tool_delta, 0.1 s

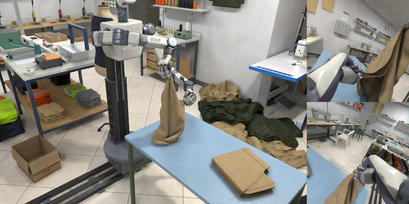R 90 553 1401, 17 94 -31, -59 -15 -79, 0, tips 16 40 126, 23 53 127, 4 48 125, -13 47 122, -28 49 110. L 219 787 1521, -55 39 -73, -64 37 68, 0, tips 16 -38 125, 22 -51 126, 6 -50 127, -13 -47 122, -28 -49 109. Base. Camera 1725, 0 46 89, 100 0 0

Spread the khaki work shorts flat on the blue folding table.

R495509495501502485500t504540479i496476489m501491495r500501500 L512494478500493501500t504463481i497521490m499513493r500500500l500500500 B500500500
